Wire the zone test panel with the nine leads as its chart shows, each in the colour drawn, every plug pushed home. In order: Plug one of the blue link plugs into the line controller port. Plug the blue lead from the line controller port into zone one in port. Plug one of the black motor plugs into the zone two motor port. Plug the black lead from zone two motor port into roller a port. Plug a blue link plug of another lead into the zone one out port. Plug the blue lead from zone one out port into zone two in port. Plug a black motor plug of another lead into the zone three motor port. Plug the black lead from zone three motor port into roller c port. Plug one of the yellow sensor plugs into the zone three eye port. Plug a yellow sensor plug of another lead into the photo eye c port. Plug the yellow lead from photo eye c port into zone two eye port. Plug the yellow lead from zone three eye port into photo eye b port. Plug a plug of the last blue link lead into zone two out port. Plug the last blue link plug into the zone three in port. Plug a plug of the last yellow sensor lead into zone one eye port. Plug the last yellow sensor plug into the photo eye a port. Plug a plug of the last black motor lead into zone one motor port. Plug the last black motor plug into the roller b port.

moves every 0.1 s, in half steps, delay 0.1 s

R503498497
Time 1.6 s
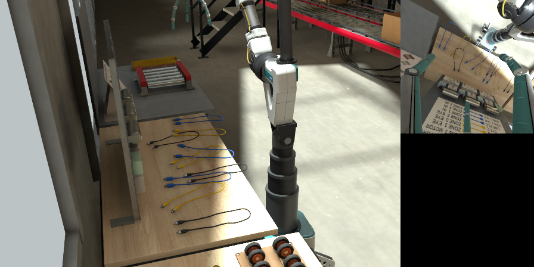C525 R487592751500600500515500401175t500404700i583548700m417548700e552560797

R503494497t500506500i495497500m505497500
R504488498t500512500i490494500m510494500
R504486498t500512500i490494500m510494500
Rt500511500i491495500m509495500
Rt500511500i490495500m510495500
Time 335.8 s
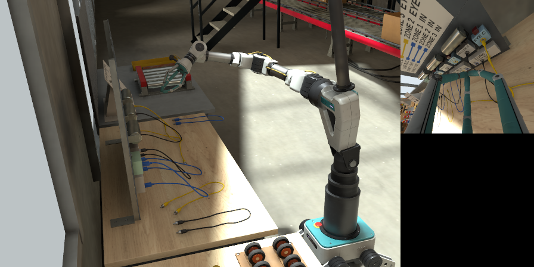C525 R450674753441552438529585543000t500496700i507504700m494504700e577664816

R556560441508452494500t500506498i494497498m507496497
R550566438508452493500
R543570435510452492500
R535580432510454494500
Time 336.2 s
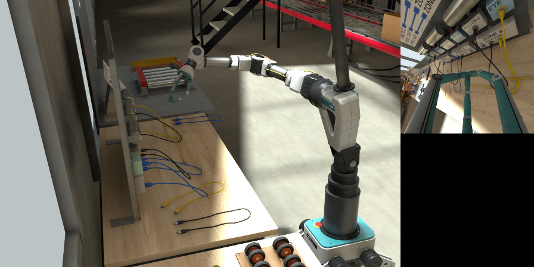C525 R460685743462557427519582554000t500496700i506504700m494504700e573666814

R528588426508456494500
R519598421508458494500
R510604418508460494500
R503606417508460494500e426526429
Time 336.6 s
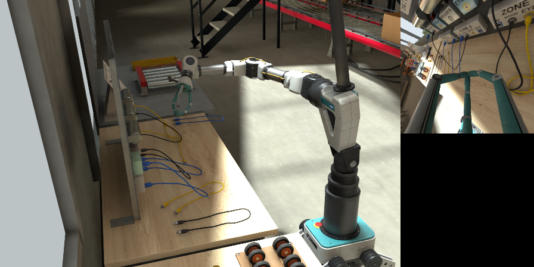C525 R466700731483562423507579561000t500496700i506504700m494504700e564669806

R498608416507462495500
R496606417507462495500t500505498
R498604421507464497500
R498586432507470497500
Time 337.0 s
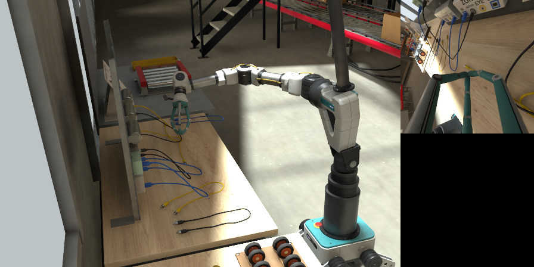C525 R467719718502565424495576565000t500497700i506504700m494504700e552674793

R500566448506476498500m506496497
R502536469504486498500
Rt500504498
Rm506497498
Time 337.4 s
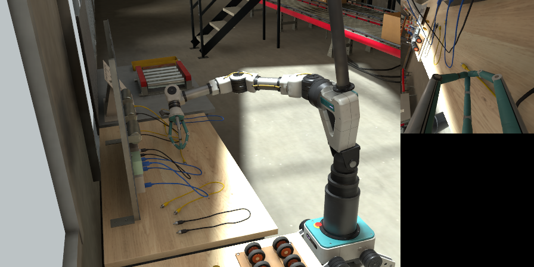C525 R467730710513567427488574566000t500497700i506504700m494504700e546678784

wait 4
Ri495497497
hold
hold
R507504484
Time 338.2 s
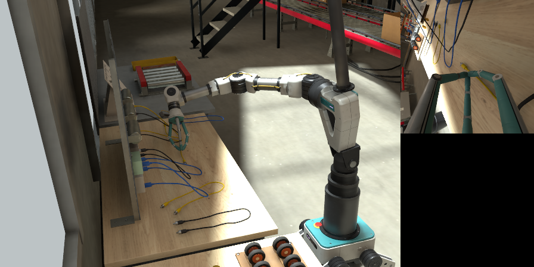C525 R467730710513567427488574566000t500497699i506504699m495504700e546678784

R511512468m505497497
R514520455500498500500
R515524453
R514524460t500503498i496498498m505497498
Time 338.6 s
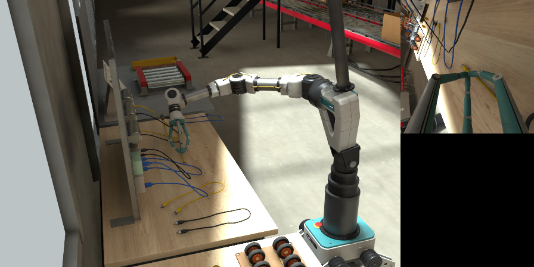C525 R468733704514567427487574566000t500497699i506504699m494504699e545679783

R511522469
R507514480500500500500t500498499i499500499m501500499
Rt500490500i506503500m494504500
Rt500485501i510506501m489506501
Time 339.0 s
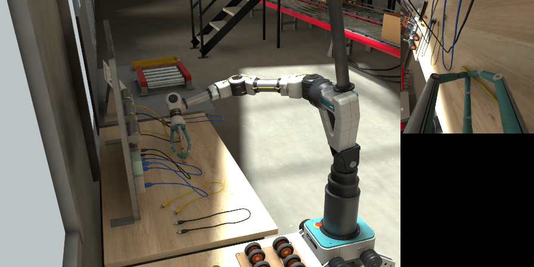C525 R469736700514567427487574566003t500493698i507505698m493505699e545681782

Rt500487501
Rt500494500
Rt500499500m498501500
Ri501500500
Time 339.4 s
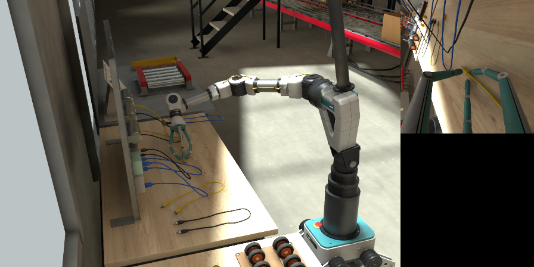C525 R469736700514567427487574566026t500481699i516510700m483510700e545681782

hold
Rm500499500
Rt500501500i500499500m501499500
hold
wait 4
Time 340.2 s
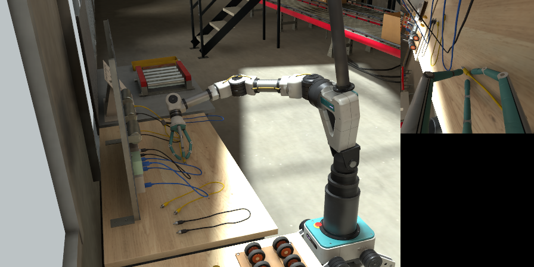C525 R469736700514567427487574566024t500482699i516509700m484509700e545681782

hold
hold
hold
hold
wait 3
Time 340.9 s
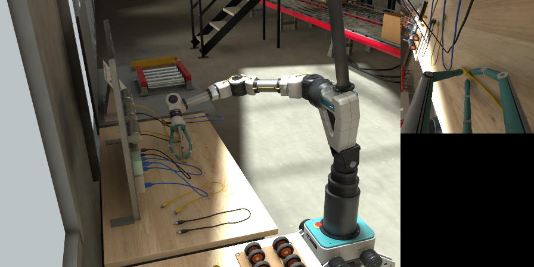C525 R469736700514567427487574566024t500482699i516509700m484509700e545681782

hold
hold
hold
hold
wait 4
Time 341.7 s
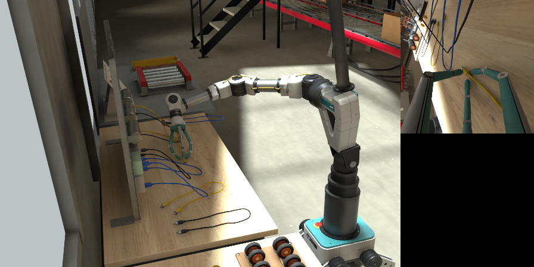C525 R469736700514567427487574566024t500482699i516509700m484509700e545681782

hold
hold
hold
hold
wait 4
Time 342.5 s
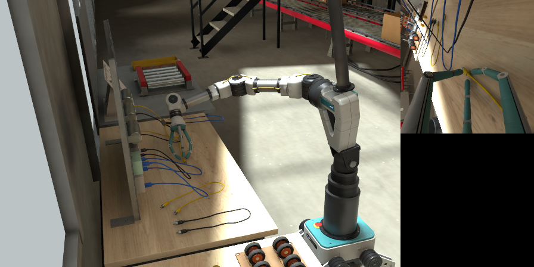C525 R469736700514567427487574566024t500482699i516509700m484509700e545681782

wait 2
R507504495t500502500i498499500m502499500
R507512491t500503499i495497498m505497498
R507520491t500501500i498499500m501499500
R505520491t500503500i496498499m504497499
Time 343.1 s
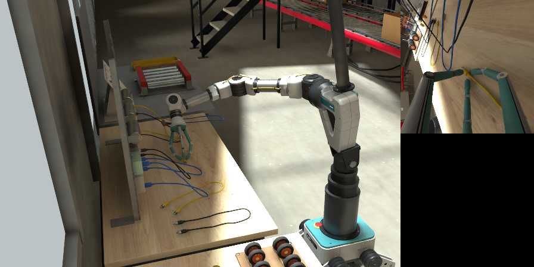C525 R470738699514567427487574566018t500484699i513507699m487508699e545682782

R505514496t500500501i500500501m500500501
R506510498t500504501i497499501m503499501
R504508498t500504500i497501501m503500501
R504508498t500506500i496501501m504501501
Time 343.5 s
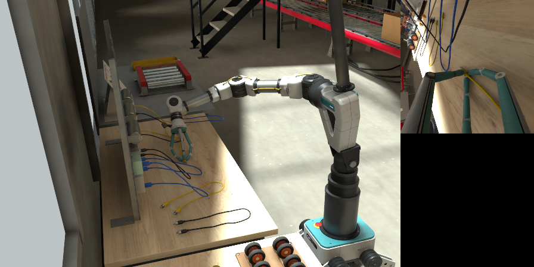C525 R470740699514567427487574565011t500486700i511503699m490503699e545683782

Rt500500499i496501501m504500501
R503508501i496500500m500503500
Rt500503499i499502500m502502500
Rt500508498i495500498m507500498
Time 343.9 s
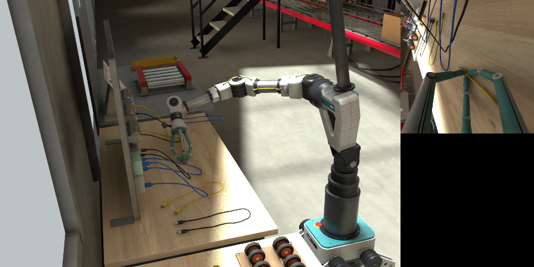C525 R470740699514567427487575565009t500485700i508501699m491501699e545683782

R504506500
hold
hold
R504486500e493490494
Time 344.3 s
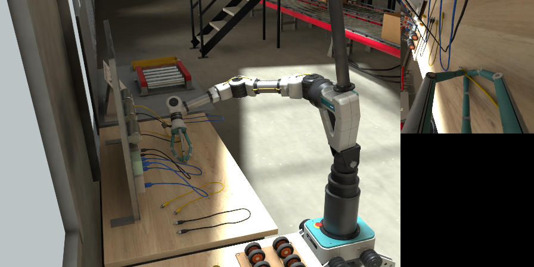C525 R470740699514566427487575565007t500486700i508501699m492501699e545683782

R504466500
R504448500500512500500
R508436499499526503500
R512432502497538503500
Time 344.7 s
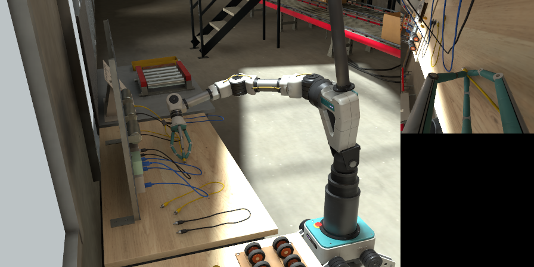C525 R470734699510567426491574566003t500493698i509503699m492503699e547679786

R512428502497544503500
R512432502496546502500
R509438501494546502500
R509446501494546502500
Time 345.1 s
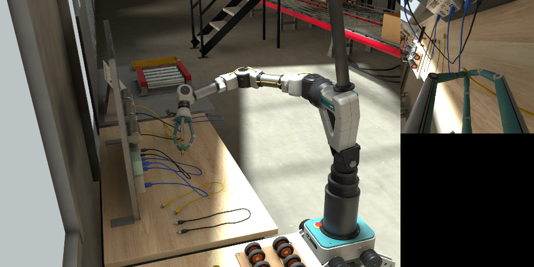C525 R470723700490566425507576565003t500493698i509503699m492503699e556674798

R507450501494548502500
R499454498494548502500e537470537
R490460496495548504500
R482468492497546503500
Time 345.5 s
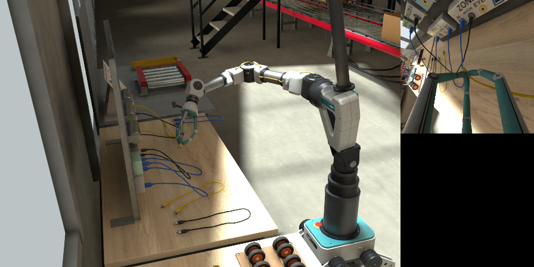C525 R468716700468563429522578559003t500493698i509503699m492503699e563669805

R479478491497546503500
R478484489496546502500
R476488488494548502500
R471490486494548502500
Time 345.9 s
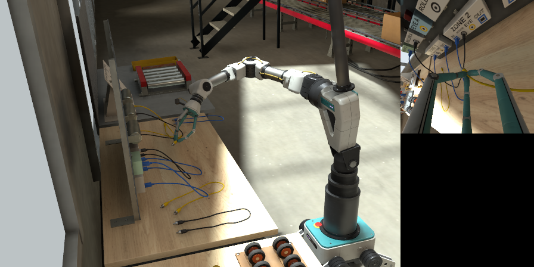C525 R462713700450561439536579550003t500493698i509503699m492503699e564663805

R466494486497548503500
R463496485497548503500e470434454
R462498485496548502500e467434446
R462500485496548502500e462444440
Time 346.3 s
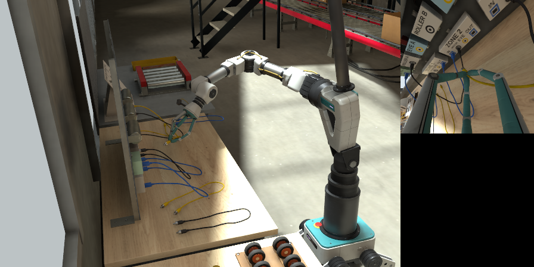C525 R455713698434559453546581537003t500493698i509503699m492503699e560652799

R462500485496548502500e459460437
R462502485497548503500e456474434
R459506484497546503500e455488432
R447518483497538503500e451504427
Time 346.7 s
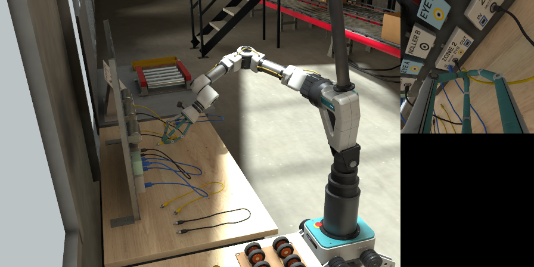C525 R448714697424557471553582522003t500493698i509503699m492503699e553646788

R434528482497530503500e450512425
R430534483499520503500
R437526483499512503500
R461512488
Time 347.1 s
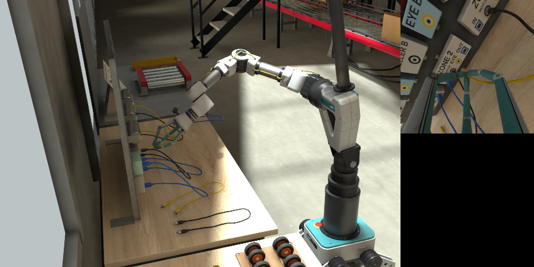C525 R436719695420556481555583513003t500493698i509503699m492503699e546648777

hold
R497498497
hold
hold
hold
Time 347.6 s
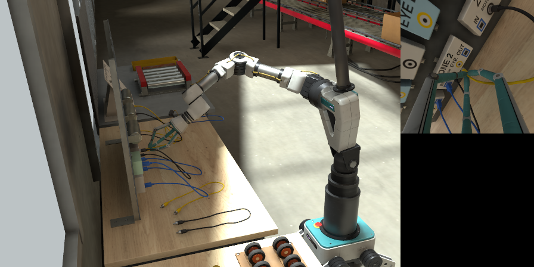C525 R433720694419556481554583513003t500493698i509503699m492503699e544649775

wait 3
R494496500
R483494501
R478494500
R480494498
R485496495
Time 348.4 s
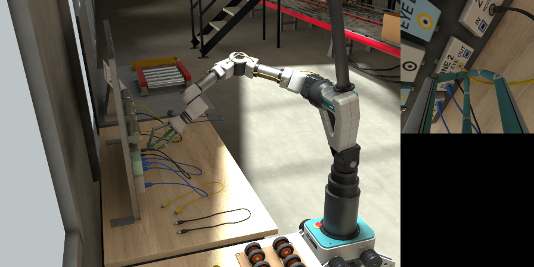C525 R431719695419556481554583513003t500493698i509503699m492503699e544650774

R488496496
R491500495
R493500494499502503500
R495504493499500507500
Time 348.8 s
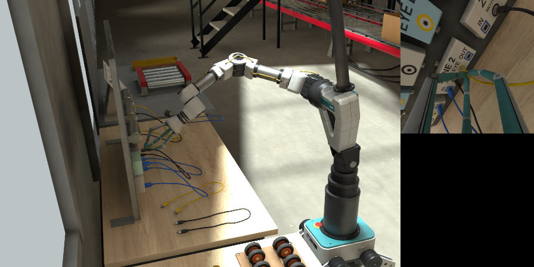C525 R428719694419556481554583513003t500493698i509503699m492503699e543650772

R495506493497500514500e497510497
R496508495497500519500m505498498
R494506496496500521500
R494506496496500521500
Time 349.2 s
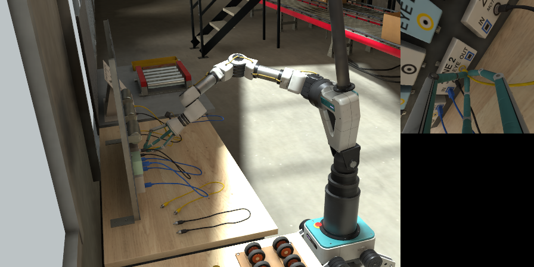C525 R428720694415549481548587511003t500494697i509504699m493504699e543652773

R491504495496500521500
hold
R494500496497500510500
hold
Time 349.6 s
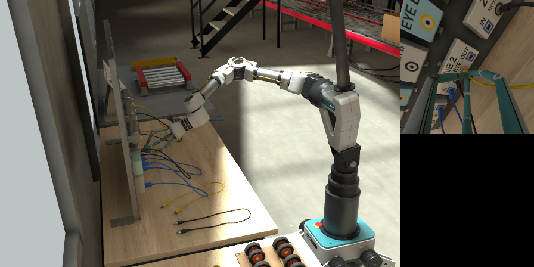C525 R427720693411541480539591509002t500496696i509504699m492504699e542656774

hold
hold
hold
R492494497t500500501i490495496m510494496
R492492497t500502500i487494495m512493495
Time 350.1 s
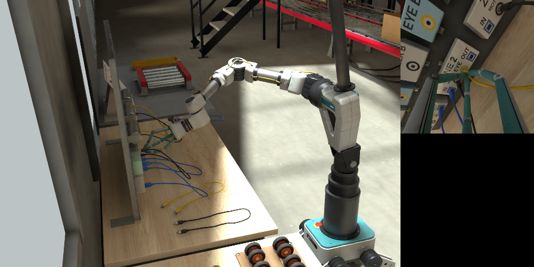C525 R427720693410539479538592509001t500497696i509504699m492504699e542657774

R488490496
R485490495
R482492494
R483494496
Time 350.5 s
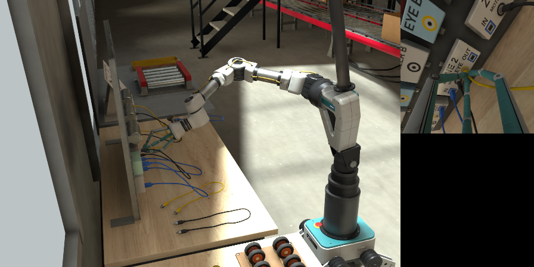C525 R426720693411540479539592509001t500497696i508504699m492504699e542657773

hold
R486494497
Rt500498501i491495498m509494497
hold
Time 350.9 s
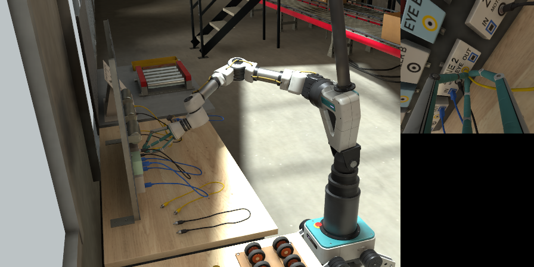C525 R426719693411540479539592509001t500498696i508505699m492505699e542657773

hold
Rt500498501i489494496m511493496
Rt500499500i488493495m512492495
R493496499t500498501i490494496m510493496
R500496500t500492502i497498498m503498498
R507496501t500486504i505502500m495502500
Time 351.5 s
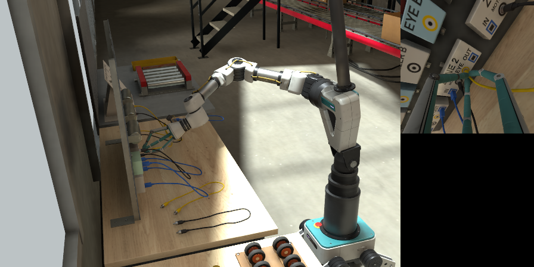C525 R426719693411540479539592509002t500497696i509505699m492505699e542657773

R513496501t500484504i507504501m492504501e502500504
R523492504i508505501m492505501
R535482505i504503500m496503500
R545470510i501501500m499501500
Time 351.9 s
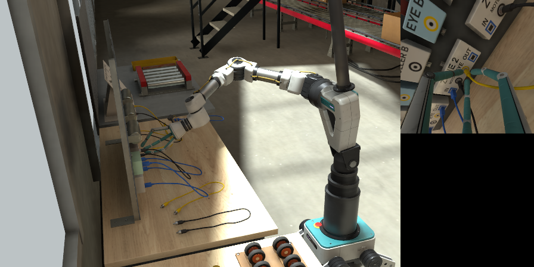C525 R428719693410539480538592509025t500482700i516510699m484510699e543656775

R556456510
R568438513e532468545
R584422515e541458552
R593410522
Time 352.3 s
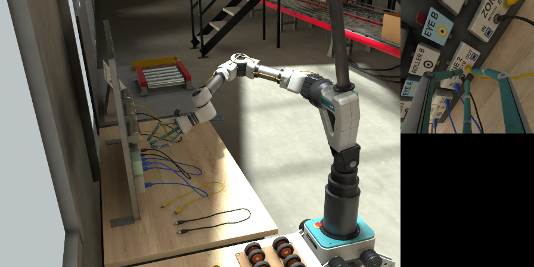C525 R438710696410539479538592509024t500481700i516510699m484510699e548651783

R597404532
R588410540499506498500
R569422543498516496500e541466537
R552434542497528493500e521466509
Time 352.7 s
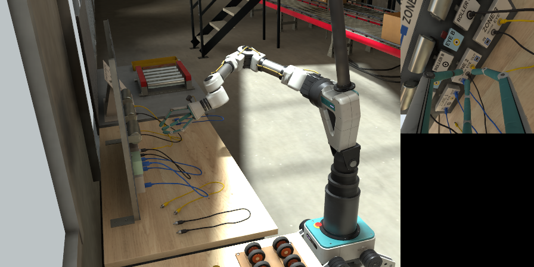C525 R452696702410539482539592507024t500481700i516510699m484510699e557645793

R537444539496538491500e505464487
R529450540496546491500e494468474
R524454542496548491500e490464465
R518454544494548492500
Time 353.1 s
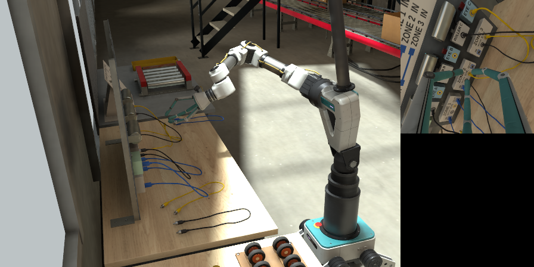C525 R458687711410544502544590495024t500481700i516510699m484510699e557639790

R513460549494548490500
R509464553494548490500
R507472553494548490500
R502478553494550492500
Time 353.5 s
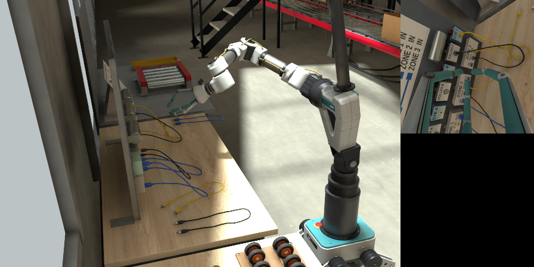C525 R459682721416549524545587480024t500481700i516510699m484510699e556634785

R500486552496550491500
R495496552496548491500
R493504551495548489500
R491510551494548492500e476502458
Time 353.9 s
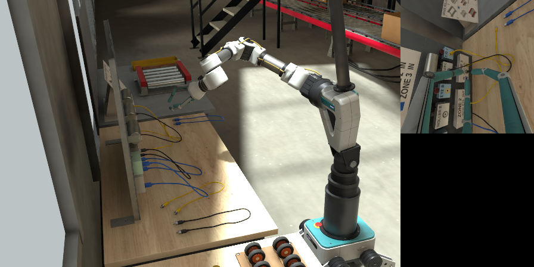C525 R459682731429555544543583465024t500481700i516510699m484510699e553633778

R486516551494548492500e476504456
R483526548494548492500
R479532550494548492500
R477538550494548492500
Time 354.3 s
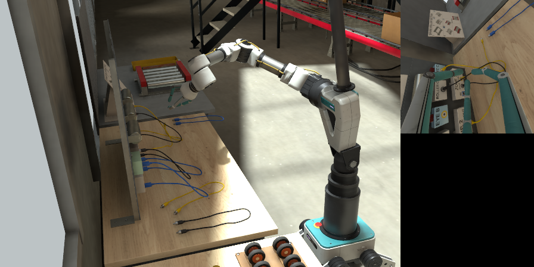C525 R457686741446560559535580451024t500481700i516510699m484510699e548634770

R477542550494548492500
R477542550494546492500
R477544550496546491500
R475548556496542491500
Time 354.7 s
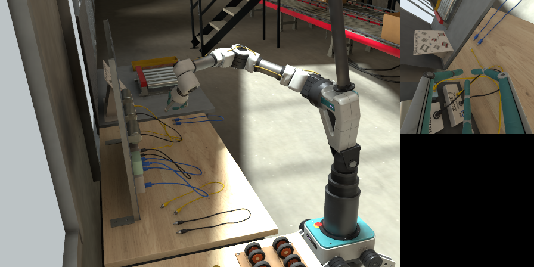C525 R454694750467565569525576440024t500481700i516510699m484510699e543639762

R475556566497534493500
R476568579497522497500
R476578590
R477584598500504500500
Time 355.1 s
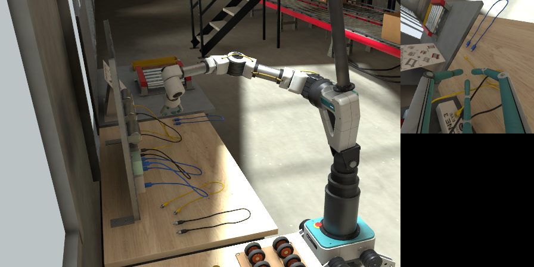C525 R451705762481567572517574435024t500481700i516510699m484510699e540647759

R476588600
R477588598
R477588598
R480580588
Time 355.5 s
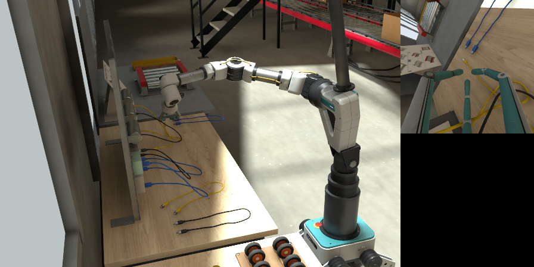C525 R446720779482567572517574435024t500481700i516510699m484510699e539655766

R485564573
R492542549
R498520527
hold
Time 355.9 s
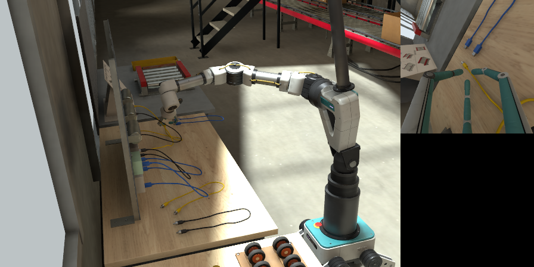C525 R444729789482567572517574435024t500481700i516510699m484510699e540660769

hold
hold
hold
hold
